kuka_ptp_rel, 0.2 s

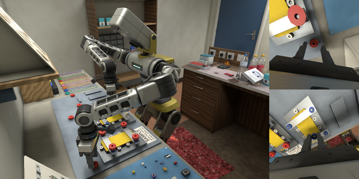R joints 117 3 -104 103 -65 73 -65, 320 59 974, 0 -1 -100, -37 -93 1, 19. L joints 107 43 -122 73 -72 74 -11, 534 317 900, 0 0 -100, 57 82 0, 46. Torso joints 373. Base. Camera 648 832 1425, -48 -77 -42, -84 54 -3

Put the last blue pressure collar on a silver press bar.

R: PTP_REL {A1 0.33, A2 -8.68, A3 0.98, A4 -4.73, A5 1.34, A6 -1.11, A7 3.68}
R: GRIP(13.1)
L: PTP_REL {A1 -0.10, A2 -0.05, A3 -0.02, A4 -0.04, A5 -0.02, A6 -0.09, A7 0.01}
SET_torso({t1 0.8})
